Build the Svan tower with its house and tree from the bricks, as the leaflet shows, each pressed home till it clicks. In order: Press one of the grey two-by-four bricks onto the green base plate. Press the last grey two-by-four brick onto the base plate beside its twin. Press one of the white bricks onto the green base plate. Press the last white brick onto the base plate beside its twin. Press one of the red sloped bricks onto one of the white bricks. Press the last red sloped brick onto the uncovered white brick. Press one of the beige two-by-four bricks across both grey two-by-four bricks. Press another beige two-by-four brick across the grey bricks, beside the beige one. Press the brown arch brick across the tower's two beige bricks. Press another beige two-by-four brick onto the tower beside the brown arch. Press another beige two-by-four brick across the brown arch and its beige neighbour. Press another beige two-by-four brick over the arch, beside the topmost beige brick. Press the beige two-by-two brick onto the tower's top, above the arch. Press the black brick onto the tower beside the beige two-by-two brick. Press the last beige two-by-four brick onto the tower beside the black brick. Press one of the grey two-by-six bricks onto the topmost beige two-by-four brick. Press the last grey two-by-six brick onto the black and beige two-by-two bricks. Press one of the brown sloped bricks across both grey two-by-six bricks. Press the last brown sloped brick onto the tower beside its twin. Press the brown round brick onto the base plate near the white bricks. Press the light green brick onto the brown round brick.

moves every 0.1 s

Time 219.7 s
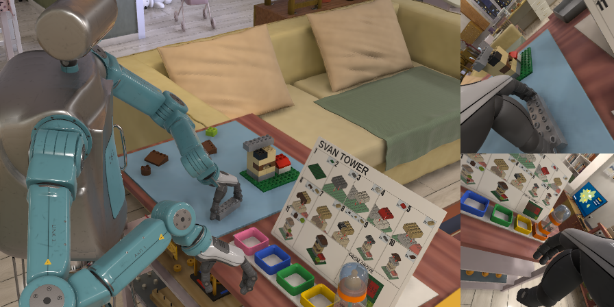C530 R498728499500600500600500508057t515510624i521583625m504583625e421695448 L498759616500600500438500422096t515510623i521397625m504395626e455705663

Lt500491501i500507501m500511500
Lt500489502i500507502m501500500
Lt501476503i499514503m500502501
Lt501464502i499522503m500506501
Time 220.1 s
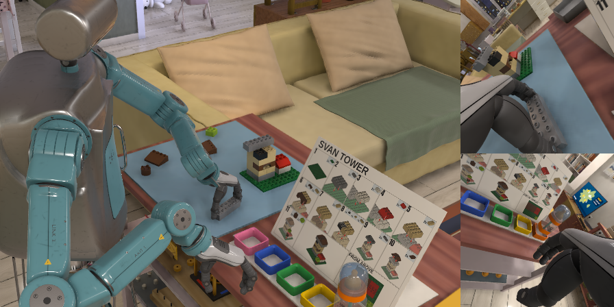C530 R498728499500600500600500508057t515510624i521583625m504583625e421695448 L498759616500600500438500422092t515506624i521399625m504398626e455705663

Li499524503m500509501
Lt502466500i499526502m500511500
hold
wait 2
L500492500
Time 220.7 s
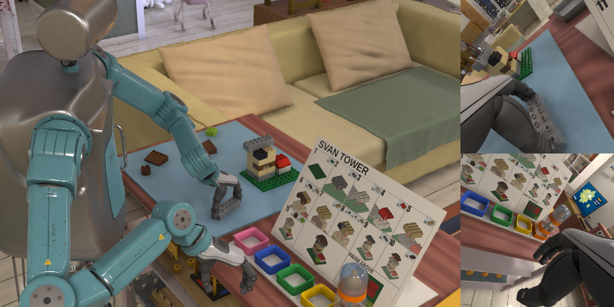C530 R498728499500600500600500508057t515510624i521583625m504583625e421695448 L498758616500600500438500422090t515505624i521400625m504399626e455705663

L501482502
L506474509500502500500
L512471517500504500500e505481519
L518471526499505500500e503476525
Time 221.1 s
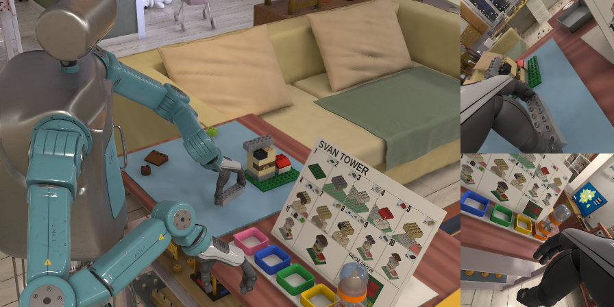C530 R498728499500600500600500508057t515510624i521583625m504583625e421695448 L502747620500600500435500424090t515505624i521400625m504399626e457701667

L522471531499506500500
L523471534500507500500
L523471534500507500500
L524472535500507500500
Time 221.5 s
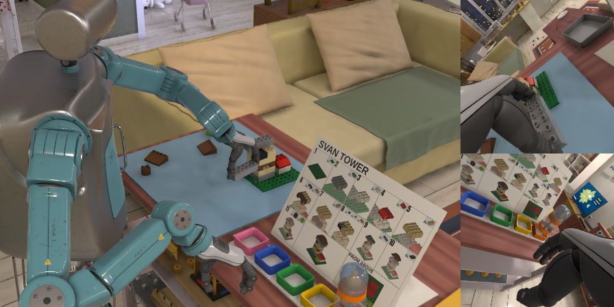C530 R498728499500600500600500508057t515510624i521583625m504583625e421695448 L512735634500600499428499431090t515505624i521400625m504399626e456691679

L525475537500507500500
L526481539500507500500
L526486539500507500500e490481518
L525490536500507499500e492484514
